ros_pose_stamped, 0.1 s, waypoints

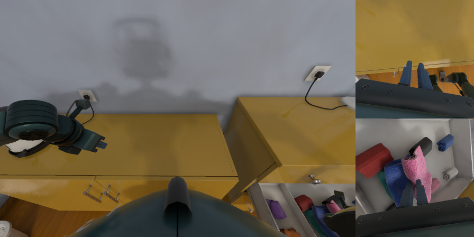R 186 -718 117, 11 -60 -79, -8 -80 59, 9. L 354 272 449, 38 -1 -93, -31 -94 -12, 15. Base. Head 0 43. Camera 112 0 799, 73 0 -68, 0 -100 0
right_pose: {position: {x: 0.1860, y: -0.7185, z: 0.1165}, orientation: {x: 0.947, y: -0.022, z: 0.067, w: 0.314}}
right_gripper: {position: 0.0089}
left_pose: {position: {x: 0.3543, y: 0.2719, z: 0.4491}, orientation: {x: -0.967, y: 0.169, z: -0.190, w: 0.030}}
left_gripper: {position: 0.0148}
base: {forward: 0.0000, left: 0.0000, turn_left: 0.000}
head: {pan: -0.001, tilt: 0.752}

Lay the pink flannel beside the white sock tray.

right_pose: {position: {x: 0.1860, y: -0.7166, z: 0.1151}, orientation: {x: 0.946, y: -0.021, z: 0.067, w: 0.316}}
right_gripper: {position: 0.0067}
left_pose: {position: {x: 0.3551, y: 0.2712, z: 0.4484}, orientation: {x: -0.967, y: 0.170, z: -0.188, w: 0.030}}
base: {forward: 0.0001, left: 0.0001, turn_left: 0.000}
head: {pan: 0.015, tilt: 0.752}
